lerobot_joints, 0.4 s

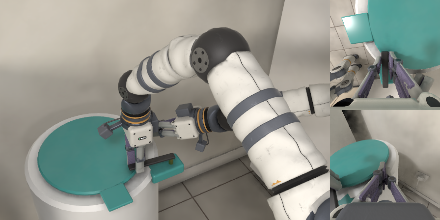R joints 97 -10 76 43 18 11 -99, 625 197 666, 64 64 -43, 64 -75 -15, 0. L joints 146 -1 -14 77 18 -44 -117, 521 280 678, 0 0 -100, 99 -14 0, 18. Torso joints 343. Camera -118 554 1449, 66 -36 -66, -47 -88 1
{"right_j1.pos": 97.4, "right_j2.pos": -10.2, "right_j3.pos": 75.7, "right_j4.pos": 42.5, "right_j5.pos": 17.8, "right_j6.pos": 11.2, "right_j7.pos": -99.3, "right_grip.pos": 0, "left_j1.pos": 145.7, "left_j2.pos": -1.3, "left_j3.pos": -13.8, "left_j4.pos": 76.5, "left_j5.pos": 18.0, "left_j6.pos": -44.2, "left_j7.pos": -116.6, "left_grip.pos": 15, "t1.pos": 343.2}

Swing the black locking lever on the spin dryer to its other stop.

{"right_j1.pos": 97.4, "right_j2.pos": -10.7, "right_j3.pos": 74.8, "right_j4.pos": 41.5, "right_j5.pos": 18.6, "right_j6.pos": 10.9, "right_j7.pos": -99.4, "right_grip.pos": 0, "left_j1.pos": 142.4, "left_j2.pos": 0.1, "left_j3.pos": -10.6, "left_j4.pos": 67.3, "left_j5.pos": 13.2, "left_j6.pos": -48.7, "left_j7.pos": -130.9, "left_grip.pos": 11, "t1.pos": 342.0}
